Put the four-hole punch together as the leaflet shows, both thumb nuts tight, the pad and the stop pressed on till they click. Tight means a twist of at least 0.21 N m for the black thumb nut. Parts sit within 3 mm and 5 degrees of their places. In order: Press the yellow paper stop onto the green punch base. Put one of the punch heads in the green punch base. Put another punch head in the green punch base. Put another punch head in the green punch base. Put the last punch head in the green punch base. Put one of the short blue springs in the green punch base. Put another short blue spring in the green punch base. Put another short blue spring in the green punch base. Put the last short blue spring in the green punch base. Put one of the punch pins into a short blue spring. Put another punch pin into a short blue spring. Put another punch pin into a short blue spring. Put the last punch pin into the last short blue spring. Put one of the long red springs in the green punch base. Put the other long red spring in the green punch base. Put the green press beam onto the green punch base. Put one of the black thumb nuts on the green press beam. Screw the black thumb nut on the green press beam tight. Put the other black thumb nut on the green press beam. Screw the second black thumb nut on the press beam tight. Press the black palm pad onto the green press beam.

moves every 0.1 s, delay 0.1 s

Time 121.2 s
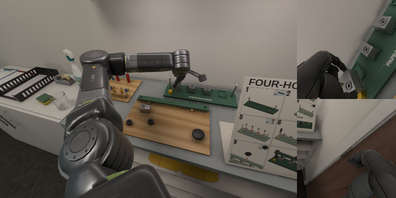C541 R612546186500600500589500546096t515488623i521606624m504606625r487607622l472604602e575547115 L533603400473594522450506414029t516484624i515425625m506455562r490457556l478458551e457551359 E562539

L509505522501485501500
L506512515501492501500
L503512508501496500500
L501506502
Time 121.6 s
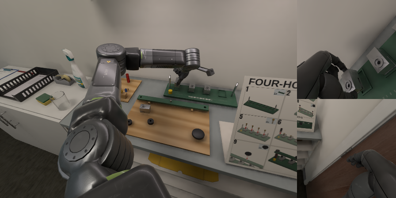C541 R611546186500600500589500546096t515488623i521606624m504606625r487607622l472604602e574547115 L535606407468593518466506406029t516484624i515425625m506455562r490457556l478458551e465549361 E562539

hold
hold
hold
hold
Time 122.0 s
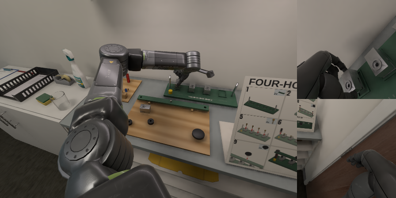C541 R611546186500600500589500546096t515488623i521606624m504606625r487607622l472604602e575547115 L536608408468593518467507406029t516484624i515425625m506455562r489457556l478458551e466550361 E562539

hold
L499497499
L499497498
hold
hold
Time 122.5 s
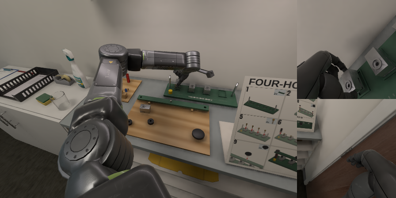C541 R611546186500600500589500546096t515488623i521606624m504606625r487607622l472604602e575547115 L536608408468593518467507406029t516484624i515425625m506455562r489457556l478458551e466550361 E562539

hold
L500500500500501502500
L500502500501501503500
L500503499
L500503498
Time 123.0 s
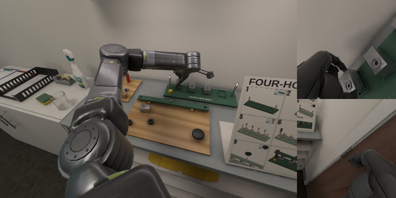C541 R611546186500600500589500546096t515488623i521606624m504606625r487607622l472604602e575547115 L536609408466592519466507406029t516484624i515425625m506455562r489457556l478458551e467550361 E562539

L502502496
L503499494
L501498496497500498500
L499499499494500496500
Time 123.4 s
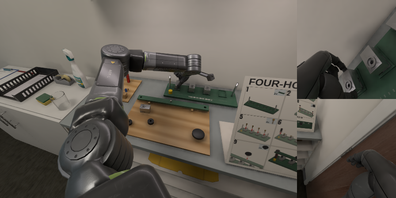C541 R611546186500600500589500546096t515488623i521606624m504606625r487607622l472604602e575547115 L536610407466592519466507406028t516483624i515424625m506455562r490457556l478458551e467550361 E562539

L498500500493500495500
L498501500494500495500
L498501500496500497500
L498501500
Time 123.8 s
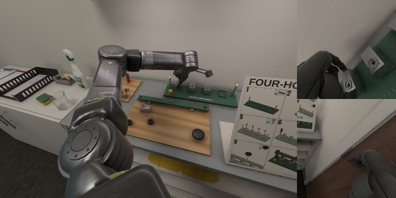C541 R611546186500600500589500546096t515488623i521606624m504606625r487607622l472604602e575547115 L536611407473596511466501406028t516482624i515424626m506455562r490457556l478458551e464551360 E562539

hold
hold
hold
L500500499t500489498i501512498
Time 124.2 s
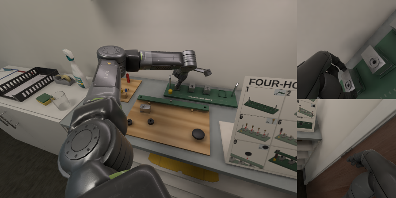C541 R611546186500600500589500546096t515488623i521606624m504606625r487607622l472604602e575547115 L536612407473596510466500406028t516482624i515424626m506455562r489457556l478458551e464551361 E562539

L500499499t500499500i500500501
Lt500501500i500499500
Lt500502500i500499500
Lt500502500i500499499
Lt500503500i500498500
Lt500506500i500494500m500501504r500502504l501502502
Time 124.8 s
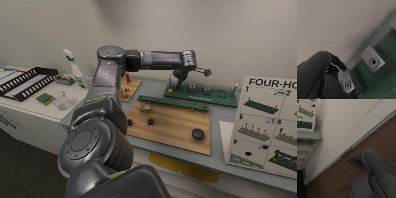C541 R611546186500600500589500546096t515488623i521606624m504606625r487607622l472604602e575547115 L536612407473596510466500406032t515485624i515420626m506455562r490457556l478458551e464551361 E562539

L500497500m500502507r500501504l500501503
L500492500i500497500m500501508r500502507l501502506
L499485499t500503500i500498499m500500506l500501504
L493478493500503499500m500500505r500500504
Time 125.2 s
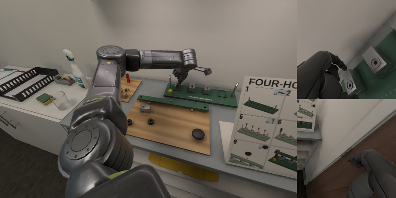C541 R611546186500600500589500546096t515488623i521606624m504606625r487607622l472604602e575547115 L535609407473596510466500406040t515491624i515415626m506456571r490459562l478460556e464550361 E562539

L487475488499507498500t500502500i500499500r500500502l500500502
L482483485499511498500r500500502
L480492483499516498500
L479497483498518497500r500500502l501500501
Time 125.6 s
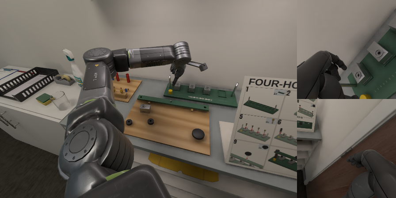C541 R611546186500600500589500546096t515488623i521606624m504606625r487607622l472604602e575547115 L530602402477597512454500411042t515493624i515414625m506457574r490459565l478460558e454551359 E562539

L480499483497518497500
L481500483497518497500
L481500483497518497500l500500501
L481499483497518497500e470516480
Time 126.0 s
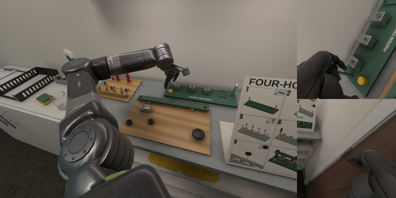C541 R611546186500600500589500546096t515488623i521606624m504606625r487607622l472604602e575547115 L520602394486598514429500430042t515493624i515414625m506457574r490459566l479460559e433558350 E562539

L481498484497518498500
L481499484497518498500r500501500
L481500484496518498500
L481500483496518498500
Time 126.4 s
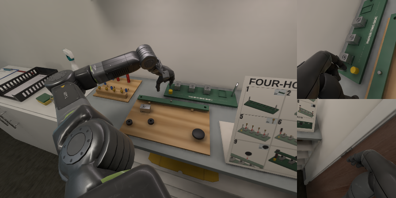C541 R611546186500600500589500546096t515488623i521606624m504606625r487607622l472604602e575547115 L513601388492599513414500448042t515493624i515414626m506457574r490460566l478461560e424563344 E562539

L481499484496518499500e484513483
L481499484496518499500
L482499484496518499500
L482500485496518500500
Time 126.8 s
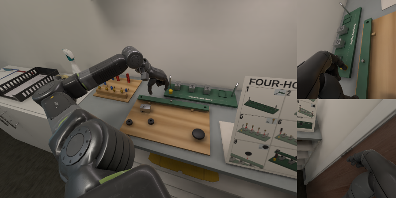C541 R611546186500600500589500546096t515488623i521606624m504606625r487607622l472604602e575547115 L505601380498600509404500474042t515493624i515414626m506457574r490460566l478461560e417568336 E562539

L482500485496518500500
L482499484496518500500
L482499484496518500500e495510491
L481502484496517501500
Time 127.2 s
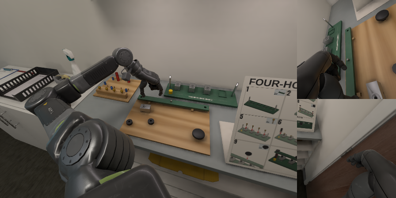C541 R611546186500600500589500546096t515488623i521606624m504606625r487607622l472604602e575547115 L495601372501600504400500504042t515493624i515414626m506457574r490460566l478461560e412572330 E562539

L481504484496516501500
L486510488498511501500
L492514492499505501500
L497510496499502500500
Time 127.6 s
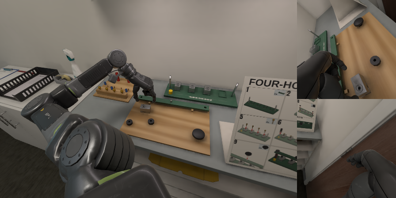C541 R612546186500600500589500546096t515488623i521606624m504606625r487607622l472604602e575547115 L489604367500600501402500520042t515493624i515414626m506457574r490460566l478461560e410574327 E562539

hold
hold
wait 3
L502500501
hold
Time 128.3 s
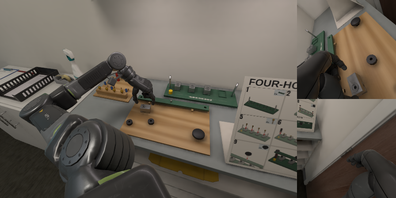C541 R612546186500600500589500546096t515488623i521606624m504606625r487607622l472604602e575547115 L489606367501600500402501521042t515493624i515414626m506457574r490460566l478461560e410574326 E562539

hold
hold
L501507500500500501500
L501515501
L501516501
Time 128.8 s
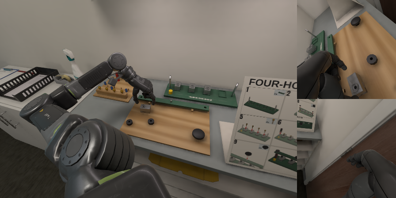C541 R612546186500600500589500546096t515488623i521606624m504606625r487607622l472604602e575547115 L489608367500600500402500521042t515493624i515414626m506457574r490460566l478461560e410574326 E562539

L501514500t500497500i501502500e500504498
L501509500t500491500i501508500e500505498
L501505500t500488500i500512500
Lt500493500i500508500
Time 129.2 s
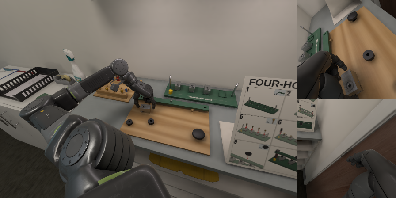C541 R612546186500600500589500546096t515488623i521606624m504606625r487607622l472604602e575547115 L489614367500600500402500521035t515488624i515419626m506457574r490460566l478461560e409575325 E562539

Lt500496500r500500499l501500499
Lt501487498i501511498m500500497r500500497l501500498
Lt501479496i502519496l501500497
Lt501479496i502520496m500500497r500500497
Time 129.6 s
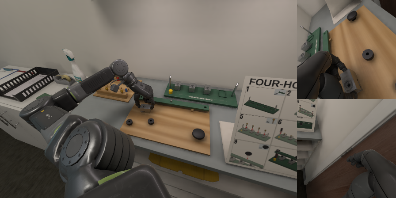C541 R612546186500600500589500546096t515488623i521606624m504606625r487607622l472604602e575547115 L489614367500600500402500521028t515483624i515424625m506457571r490460564l479460557e409575325 E562539

Lt502476495i503523495m500500497r500500497l500500498
L502498500m500500497r500500497l500500498
L502492500m500500497r500500497l500500498
L503484501m500500497r500500497l501499498
L509473502500499500500
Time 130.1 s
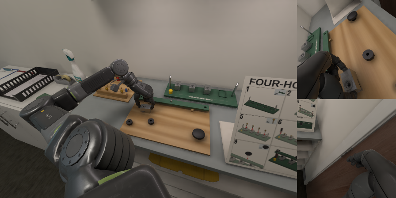C541 R612546186500600500589500546096t515488623i521606624m504606625r487607622l472604602e575547115 L489612367500600500402500521028t515483624i516424625m506457568r490460560l479460555e410575326 E562539

L517465504500497500500m500500497r500499497l500499498
L529467506499492500500e514491521
L539475508499486500500e518490524
L542485509499483499500m500499498r500499499l500499498
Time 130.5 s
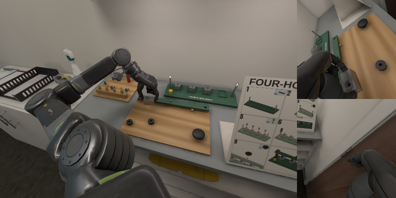C541 R612546186500600500589500546096t515488623i521606624m504606625r487607622l472604602e575547115 L498600369500600499401500512028t515483624i516424625m506457564r490460558l478459552e415570334 E562539

L542491508499482499500
L541495508499482499500
L542498509499482499500t503476495m500499500r500498499
L542499509499482498500
